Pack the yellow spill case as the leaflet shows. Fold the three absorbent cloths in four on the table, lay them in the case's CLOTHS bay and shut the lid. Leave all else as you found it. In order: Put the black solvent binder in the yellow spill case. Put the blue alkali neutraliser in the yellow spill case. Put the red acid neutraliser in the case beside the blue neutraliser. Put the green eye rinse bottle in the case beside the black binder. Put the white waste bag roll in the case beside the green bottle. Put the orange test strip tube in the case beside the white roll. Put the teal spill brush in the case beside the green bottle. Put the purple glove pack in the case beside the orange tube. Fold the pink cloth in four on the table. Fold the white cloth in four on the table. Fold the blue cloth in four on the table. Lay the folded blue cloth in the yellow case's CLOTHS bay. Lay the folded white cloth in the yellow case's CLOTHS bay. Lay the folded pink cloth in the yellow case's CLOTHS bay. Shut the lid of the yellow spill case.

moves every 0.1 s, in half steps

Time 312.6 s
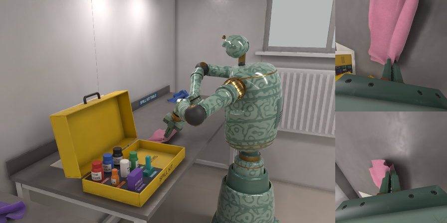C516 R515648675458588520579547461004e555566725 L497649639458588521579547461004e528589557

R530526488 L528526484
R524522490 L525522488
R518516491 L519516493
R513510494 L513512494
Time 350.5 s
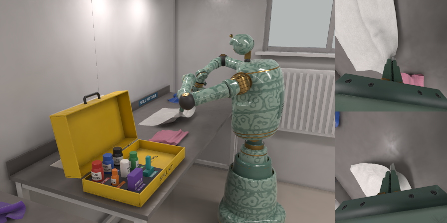C516 R550639785478597511587525457003e609564828 L523634714481598509561519423002e525596638

R552530475494500487500 L556536473494500487500e509518487
R554526474495500489500 L558532472494500487500e509514487
R554524474495500489500 L559530471494500487500
R554522474494500487500 L559530471494500487500
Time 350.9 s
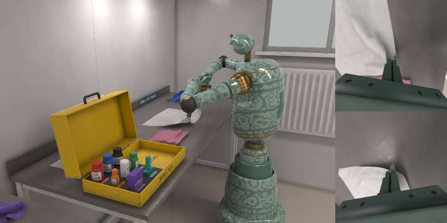C516 R561645779486599507589516456003e610567830 L536642708490599505563511423002e527600635

R554522474494500487500 L559528471494500487500
R556522473495500489500 L559528471494500487500
R556520473495500489500 L559528471494500487500
R549516476495500489500 L554526474493500490500
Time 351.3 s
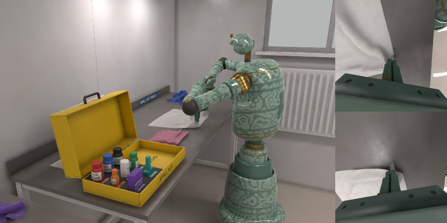C516 R573649773494600503589507456003e611571830 L548648701499600501563502422002e529602632

R540514481496500491500 L543520479494500492500
R531512485496500493500 L532514484496500493500
R523508489 L525510488497500495500
R513504494498500496500 L514506493498500496500
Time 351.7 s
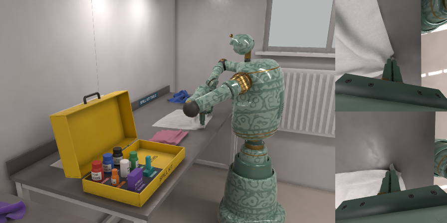C516 R580652770499600501590501456003e611573830 L556652698503600498563496423002e530604631

hold
hold
L500498500
hold
hold
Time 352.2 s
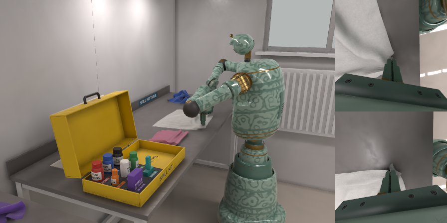C516 R580652770500600501590500456003e611573830 L556652697504600498563496423002e530604631

hold
L499500498
R502500499
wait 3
R503502501 L502502499499500498500
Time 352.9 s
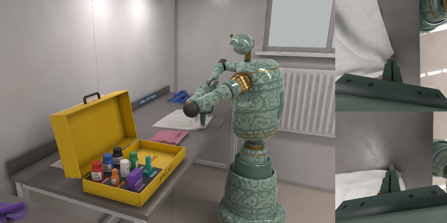C516 R580652770500600501590500456003e611574830 L556652697504600498563496423002e530604630

R504506500 L503504496
R507510501498500501500 L503506496499500498500e506512495
R507512501 L502510495498502496500
R507514501 L504512494498502496500
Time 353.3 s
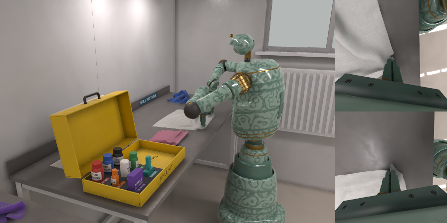C516 R581654770500600500590500456003e612575831 L557654696506600497562494422002e531606630

R506514499 L504512494498500496500
R504510500e501502502 L503508496
R504506500e501498502 L501504497
Re500498500
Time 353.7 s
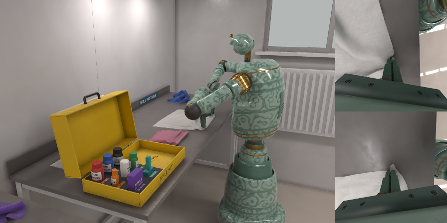C516 R582657770500600500590500456003e612576831 L557656696508600496562492422002e532607629

L502500499
hold
hold
hold
R504500498500500500510 L502500499500500500510
